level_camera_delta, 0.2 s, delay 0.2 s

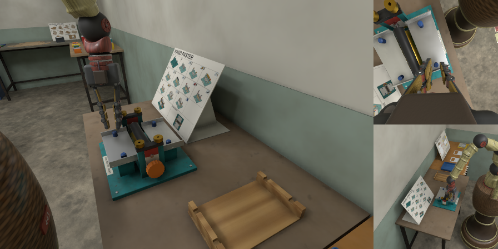R -248 312 591, 2 99 -16, -99 0 -15, 23. Base. Camera 433, -2 49 87, 100 3 0

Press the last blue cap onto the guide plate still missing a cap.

R530417490512500502541 B500500500
